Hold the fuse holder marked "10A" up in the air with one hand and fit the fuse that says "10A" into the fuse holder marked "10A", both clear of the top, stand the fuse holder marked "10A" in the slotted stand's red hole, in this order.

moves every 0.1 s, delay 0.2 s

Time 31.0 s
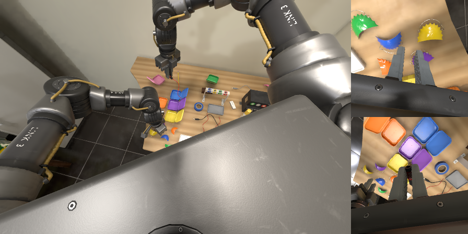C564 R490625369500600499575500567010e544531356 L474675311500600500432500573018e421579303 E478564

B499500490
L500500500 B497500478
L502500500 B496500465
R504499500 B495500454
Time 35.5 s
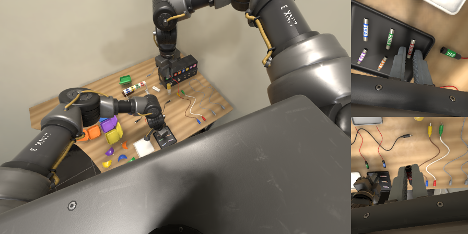C564 R490625369500600500575500567010e544531356 L475688311500600500432500574014e424587300 E478564

hold
hold
hold
hold
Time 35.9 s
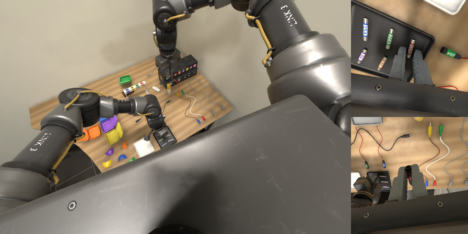C564 R490625369500600499575500567010e544531356 L475688311500600500432500574014e424587300 E478564

hold
L500499500
hold
hold
hold
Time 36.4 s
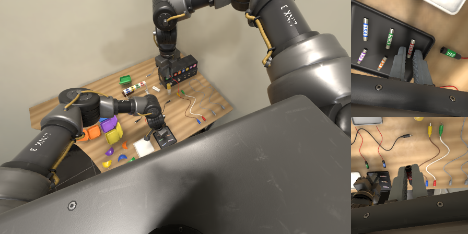C564 R490625369500600499575500567010e544531356 L475688311500600500432500574014e424587300 E478564

L500500499500500500497
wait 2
L500500500500500500497
hold
L500500500500500500497
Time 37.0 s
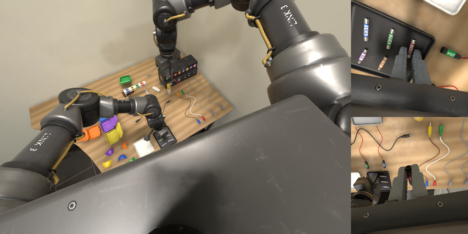C564 R490625369500600499575500567010e544531356 L475688311500600500432500574006e424587300 E478564

hold
hold
L500500500500500500506
hold
hold
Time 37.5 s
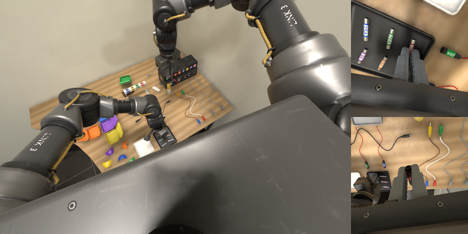C564 R490625369500600499575500567010e544531356 L475688311500600500432500574005e424587300 E478564

hold
hold
R494502500506499505500 L500477500
R487504500511497510500 L499455502501501499500
R483505499514497514500 L494447511505503495500
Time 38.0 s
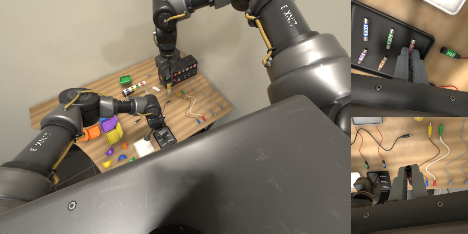C564 R490625369500600500575500567010e545531356 L475688311500600500432500574006e423586301 E478564

R483504499515497515500 L489457519508505490500e459470501
R483504499515497515500 L485465526510506487500
R482504499515496514500 L483470529511507485500
R482504499514496514500 L483473530511508484500
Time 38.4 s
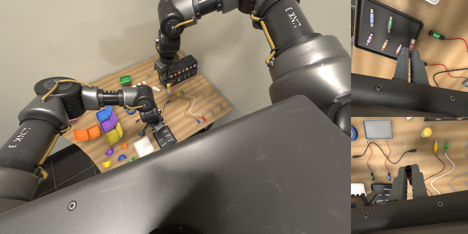C564 R484627369484597516572500569010e550533357 L473671315506600506435499576006e413577302 E478564

R483504499514497515500 L483474529511508484500
R483503499513497515500 L484474528511507483500
R484503498513496515500 L484474528511507483500
R483503498514496515500e517529501 L484473528511507483500e462498474
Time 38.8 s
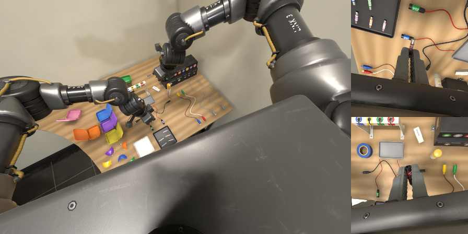C564 R478629369465588533569500573010e556539358 L467659327527594518443500582006e393571296 E478564

R483503498514496516500e520534499 L483472528510508483500
R483503498513497516500e521540497 L484472528509508483500
R484502497513496517500e524544495 L484472528509507482500
R484501497513496517500e520548492 L484472527509507482500
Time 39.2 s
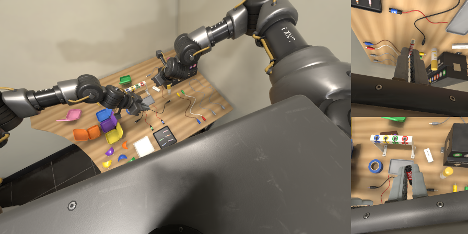C564 R471630368447571546565500576010e562550358 L460649338550582527452500588006e377570286 E478564

R485501498513496517500e513551490 L483472526508507482500
R484501498513497517500e504551488 L483471526507507482500
R485501498513497517500 L483471526507507482500
R484500497514496517500 L482471526507507481500
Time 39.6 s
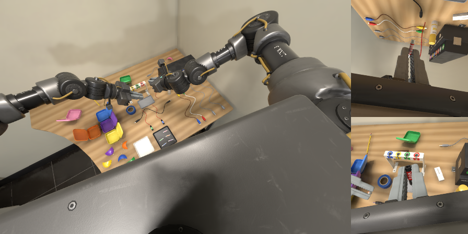C564 R464631367430547554561501579010e568572355 L453636350573562529463500593006e370571279 E478564

R485500497514496518500 L482471526506508481500
R485500496513497518500 L482471525505508481500
R484500497512497517500 L486473524505507482500
R474500505510497514500 L503483522504505486500
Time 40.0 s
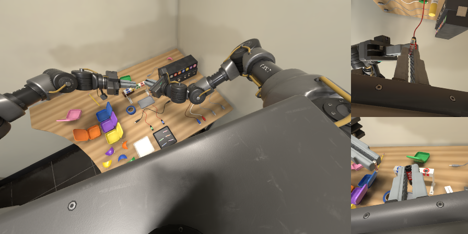C564 R458631366420521556557500582010e565589349 L446625360589539525472500596006e373573281 E478564

R467499513507498510500 L521495518502504490500
R474499512 L522501512501502495500
R489500505 L510501505
hold
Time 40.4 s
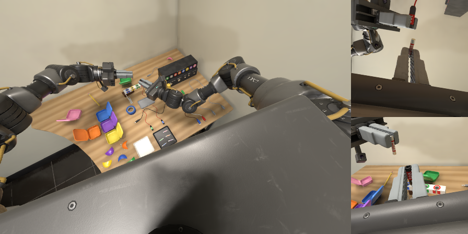C564 R449631368416501555555500584010e557597345 L446619367595523520479500598006e382576287 E478564

hold
hold
hold
hold
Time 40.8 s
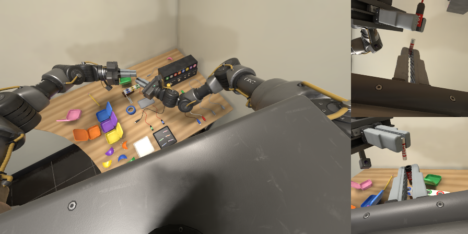C564 R446631369416500555555500584010e555598345 L449619369596521520479500598006e384577288 E478564

R500501501 L500501501
hold
hold
hold
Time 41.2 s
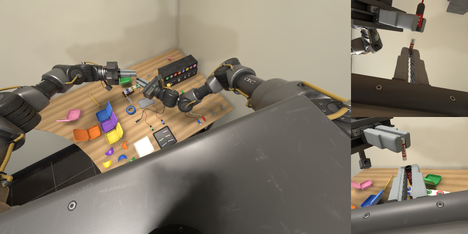C564 R446631369416500555555500584010e555598345 L449620369596521520479500598006e384577288 E478564

hold
hold
hold
hold
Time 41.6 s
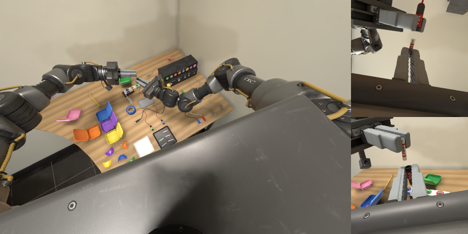C564 R446632369416500555555500584010e555598345 L449620369596521520479500598006e384577288 E478564

hold
L500501500
L500505500500500499500
L499509500
L499509500
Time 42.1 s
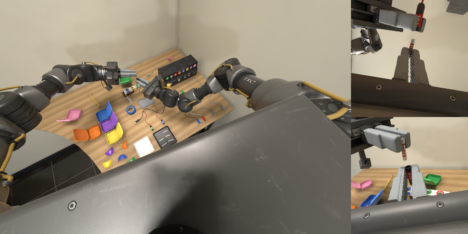C564 R446632369416500555555500584010e555598345 L449620369596521520479500598006e385578288 E478564

L500505501
hold
L502501500
hold
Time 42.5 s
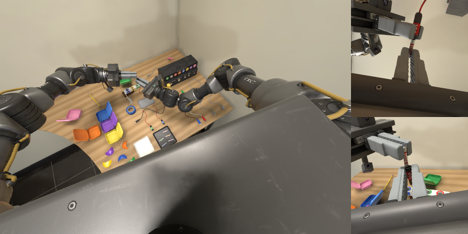C564 R446632369416501555555500584010e555598345 L449623369596520520479500598006e386579289 E478564

L502500500500500499500
L501500500501500495500
L499500500502500489500
L497501499503500486500
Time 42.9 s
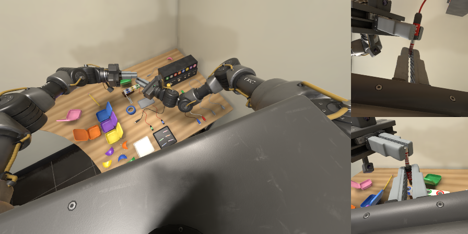C564 R446632369416500555555500584010e555598345 L449623369596519520479500598006e387580289 E478564

L497501499503500486500
L498501499502500490500
L499502500
hold
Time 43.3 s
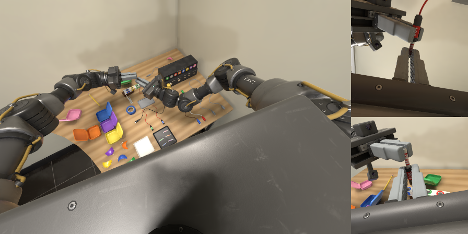C564 R446632369416500555555500584010e555598345 L448623369598502521479500598006e392588289 E478564

hold
hold
hold
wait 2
L500499499
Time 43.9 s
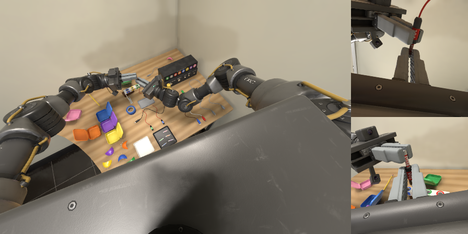C564 R446632369416500555555500584010e555598345 L448624369598500521479501598006e393589289 E478564

hold
hold
hold
L500502500
L500505500
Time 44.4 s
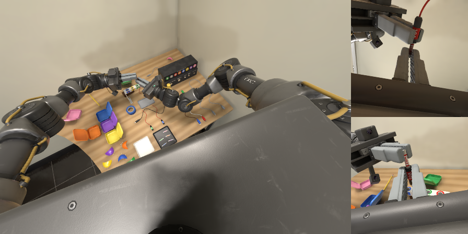C564 R446632369416500555555500584010e555598345 L448624369598500521479500598006e393589289 E478564

L500507499
L500506499500500500510
L500504499500500500508
hold
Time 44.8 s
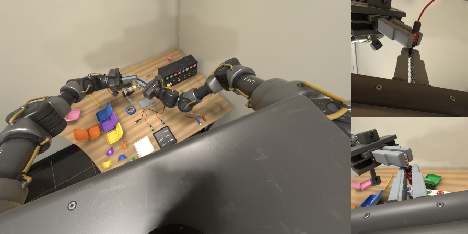C564 R446632369416500555555500584010e554598345 L448625369598500521479500598006e394589289 E478564

hold
hold
hold
L487487497
R499502500501501500500 L473475494
